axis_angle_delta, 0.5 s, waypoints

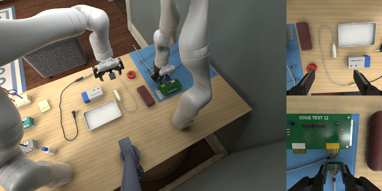R 346 -333 854, 0 0 -100, -6 100 0, 31. L 372 -56 1003, 0 0 -100, 0 100 0, 85. Camera -101 -26 1608, 44 -19 -88, -41 -91 0

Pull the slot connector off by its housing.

right position: 1.4 1.1 -2.2; rotation: 0.06 -0.21 -0.98 1.7; gripper: 0.0
